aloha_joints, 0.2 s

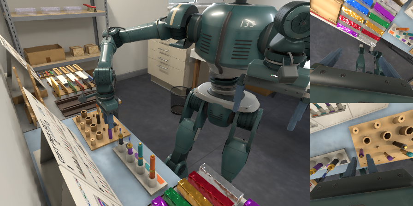R joints 63 64 -83 106 -106 77 -119, 416 -314 868, 0 0 -100, -30 -95 0, 29. L joints 107 54 -91 121 -75 96 -112, 371 200 1101, 0 0 -100, 0 -100 0, 110. Torso joints 439. Base. Camera 837 224 1355, -70 -51 -51, -60 80 2
[1.873, 0.943, -1.587, 2.108, -1.301, 1.674, -1.962, 1.00, 1.104, 1.115, -1.441, 1.846, -1.850, 1.345, -2.084, 0.26, 0.439, 0.000, 0.000, 0.000]

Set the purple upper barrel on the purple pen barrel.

[1.873, 0.943, -1.587, 2.108, -1.301, 1.674, -1.962, 1.00, 1.101, 1.112, -1.442, 1.843, -1.854, 1.342, -2.081, 0.26, 0.439, 0.000, 0.000, 0.000]
